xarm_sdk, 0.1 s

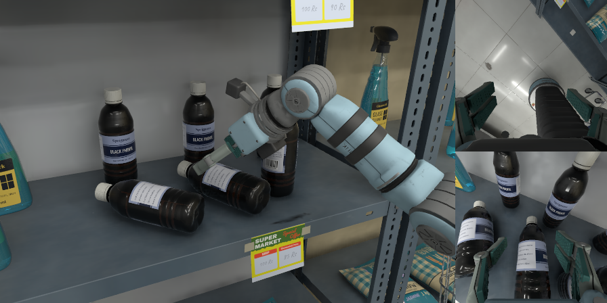R 552 -555 91, 69 -32 -65, -32 -94 12, 87. L 552 212 4, 0 0 -100, 0 -100 0, 120. Camera 319 59 372, 31 -87 -38, -94 -34 1
right.set_servo_cartesian([552.2, -554.8, 90.7, 169.8, -48.6, -11.3])
right.set_gripper_position(613)
left.set_servo_cartesian([552.3, 211.9, 4.2, -180.0, 0.1, 0.0])
left.set_gripper_position(850)

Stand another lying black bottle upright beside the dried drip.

right.set_servo_cartesian([545.9, -559.1, 64.4, 171.1, -40.6, -12.6])
left.set_servo_cartesian([552.0, 211.8, 4.5, -180.0, 0.0, 0.0])
